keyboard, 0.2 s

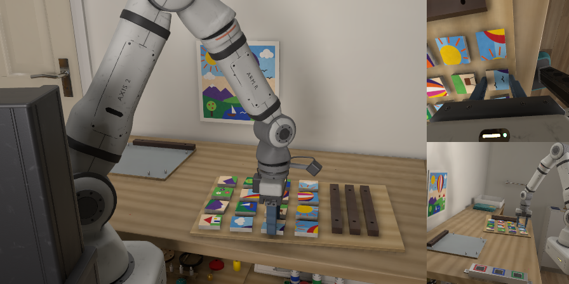R 114 536 925, 0 100 0, -26 0 -97, 48. Base. Camera 561, -1 34 94, 100 4 0

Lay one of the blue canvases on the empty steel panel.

> r5 x5
